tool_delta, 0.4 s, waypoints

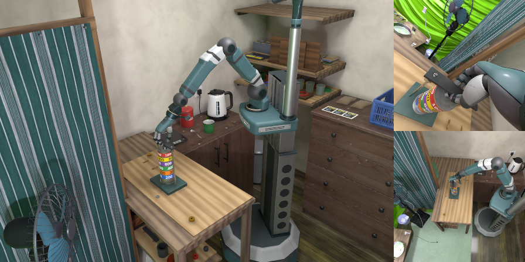R -211 839 1495, -4 100 6, -84 0 -54, 22, tips 15 28 123, 24 64 125, 6 67 125. Base. Camera 1116, -2 46 89, 100 5 0

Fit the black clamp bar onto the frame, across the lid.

R500502507500500500485t501527490i498486495m499486494 B500500500
